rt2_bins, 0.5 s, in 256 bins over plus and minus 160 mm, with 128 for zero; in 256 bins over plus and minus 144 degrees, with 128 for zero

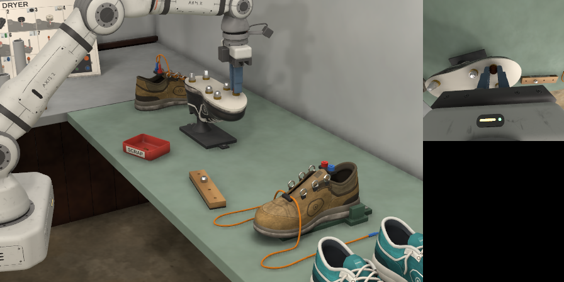R 671 249 179, 0 0 -100, 20 -98 0, 16. Camera 371 -1527 777, 12 91 -39, 99 -14 -1

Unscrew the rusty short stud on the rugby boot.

0 128 128 126 128 128 89 182
